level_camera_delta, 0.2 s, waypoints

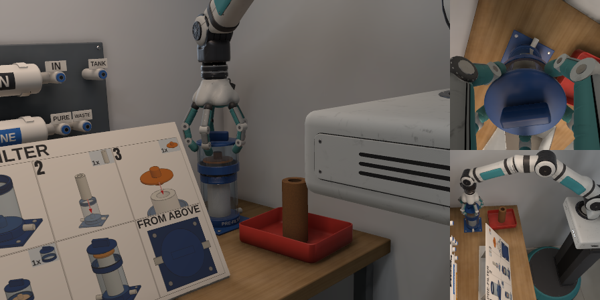R -25 218 1140, 0 100 0, 27 0 -96, 86, tips 0 -50 146, 49 -16 146, 30 42 146, -30 42 146, -48 -15 146. Camera 403, -1 20 98, 100 4 0

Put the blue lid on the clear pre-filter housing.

R499505500500500500485t500525493i465513487m478469487r522470487l535511487
